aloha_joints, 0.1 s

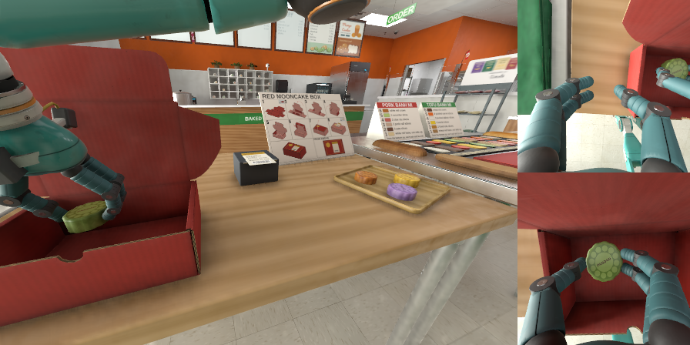R joints 101 6 -81 68 -110 80 -4, 490 161 75, 34 1 -94, -1 -100 -1, 46, tips 0 -32 146, 12 31 147, -12 31 146. L joints 69 87 -55 120 -99 76 -37, 455 317 142, 31 0 -95, 1 -100 0, 29, tips 0 24 146, 12 -22 146, -12 -22 146. Torso joints 477. Base. Head -17 22. Camera 197 -28 228, 89 -27 -38, -30 -96 0
[1.207, 1.515, -0.960, 2.102, -1.730, 1.333, -0.637, 0.23, 0.000, 0.024, 0.146, 0.012, -0.022, 0.146, -0.012, -0.022, 0.146, 1.764, 0.099, -1.406, 1.180, -1.913, 1.391, -0.076, 0.37, 0.000, -0.032, 0.146, 0.012, 0.031, 0.147, -0.012, 0.031, 0.146, 0.477, 0.000, 0.000, 0.000, -0.300, 0.385]

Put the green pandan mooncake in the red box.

[1.208, 1.515, -0.960, 2.103, -1.730, 1.333, -0.637, 0.23, 0.000, 0.023, 0.146, 0.012, -0.022, 0.146, -0.012, -0.022, 0.146, 1.722, 0.076, -1.440, 1.145, -1.944, 1.343, -0.079, 0.25, 0.000, -0.030, 0.145, 0.012, 0.031, 0.146, -0.012, 0.030, 0.146, 0.477, 0.000, 0.000, 0.000, -0.300, 0.385]
